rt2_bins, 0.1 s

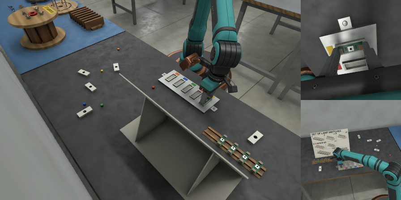R 490 537 35, 4 -7 -100, 99 15 3, 47. Base. Camera 987 883 636, -35 -57 -74, -84 54 -1

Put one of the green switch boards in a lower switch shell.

0 128 128 127 130 130 128 158 128 128 128
